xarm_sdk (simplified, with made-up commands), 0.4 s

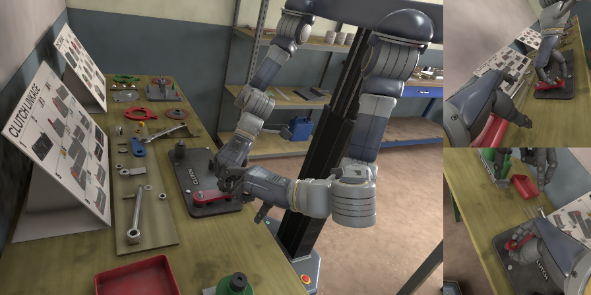R 433 177 50, -2 2 -100, 83 56 -1, 24, tips 15 27 125, 23 66 126, 6 66 125, -10 40 66, -21 39 59. L 480 308 128, 26 -39 -88, -49 73 -47, 96, tips 16 11 123, 23 -102 125, 6 -101 125, -10 -40 66, -21 -39 60. Base. Camera 743 694 527, -38 -77 -51, -92 36 15
right.set_servo_cartesian([433.4, 176.7, 50.1, -179.5, -1.7, 123.7])
right.set_gripper_position(214)
right.move_thumb(15.1, 27.0, 124.6)
right.move_index(23.4, 66.0, 125.5)
right.move_middle(6.5, 66.2, 125.0)
right.move_ring(-9.7, 40.2, 65.9)
right.move_little(-21.0, 38.7, 59.4)
left.set_servo_cartesian([480.3, 308.1, 128.4, -152.2, -0.1, -146.1])
left.set_gripper_position(850)
left.move_thumb(15.9, 11.1, 123.3)
left.move_index(22.8, -102.2, 125.5)
left.move_middle(5.8, -100.9, 125.1)
left.move_ring(-9.7, -40.1, 66.1)
left.move_little(-21.4, -38.8, 59.6)
base.move(0.0, 0.0, 0.0)

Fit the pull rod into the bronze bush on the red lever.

right.set_servo_cartesian([433.7, 177.0, 53.4, -179.5, -1.7, 123.7])
right.set_gripper_position(215)
right.move_thumb(15.3, 26.8, 124.7)
right.move_index(23.8, 66.5, 125.5)
right.move_middle(6.5, 67.0, 125.0)
right.move_ring(-9.8, 40.7, 65.4)
right.move_little(-20.7, 38.8, 59.4)
left.set_servo_cartesian([482.7, 306.4, 127.4, -152.6, -0.3, -145.6])
left.set_gripper_position(806)
left.move_thumb(15.3, -1.9, 123.7)
left.move_index(23.9, -97.8, 125.3)
left.move_middle(6.3, -96.3, 124.9)
left.move_ring(-9.7, -40.0, 66.1)
left.move_little(-21.2, -38.8, 59.7)
base.move(-0.1, 0.1, 0.0)
